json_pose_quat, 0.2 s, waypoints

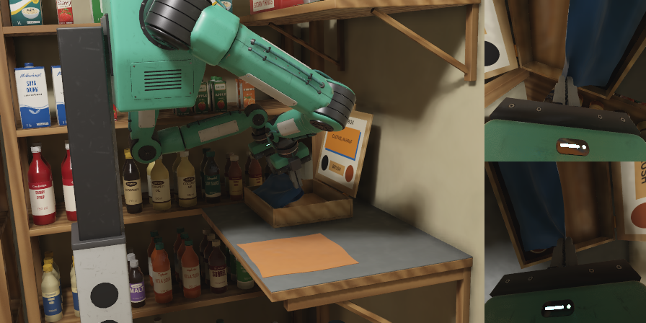R 490 204 123, 32 28 -90, 94 -3 33, 3. L 491 414 124, 34 15 -93, -94 3 -34, 2. Base. Camera -136 -1426 560, 26 94 -20, 96 -28 -5
{"right": {"position": [0.490, 0.204, 0.123], "rotation": [0.016, 0.684, 0.695, 0.221], "gripper": 0.003}, "left": {"position": [0.491, 0.414, 0.124], "rotation": [0.175, -0.694, 0.695, -0.069], "gripper": 0.002}, "base": [0.000, 0.000, 0.000]}

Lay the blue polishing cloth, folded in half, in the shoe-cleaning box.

{"right": {"position": [0.526, 0.205, 0.095], "rotation": [0.009, 0.688, 0.696, 0.208], "gripper": 0.006}, "left": {"position": [0.527, 0.414, 0.097], "rotation": [0.156, -0.698, 0.696, -0.069], "gripper": 0.001}}
